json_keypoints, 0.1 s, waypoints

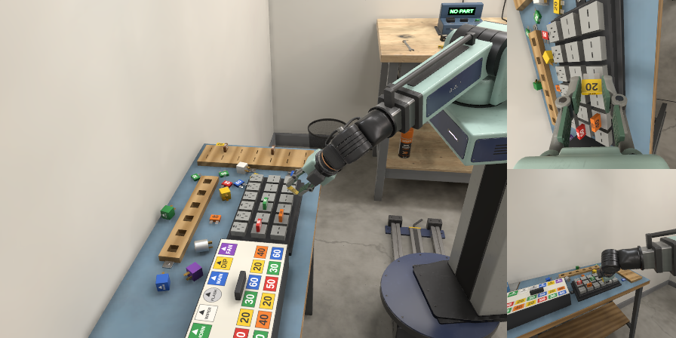R 566 170 913, 50 -41 -76, -74 26 -62, 28. Base. Camera 674 1113 1588, 0 -84 -54, -100 3 -6
{"arm": {"points": [505.7, 220.1, 1004.6, 583.3, 164.2, 928.2, 548.1, 176.5, 898.4]}, "base": [0.0, 0.0, 0.000]}

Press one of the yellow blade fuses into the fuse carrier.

{"arm": {"points": [525.1, 185.9, 1017.9, 588.5, 141.6, 925.5, 578.9, 155.4, 914.5]}, "base": [-0.3, -0.4, 0.000]}
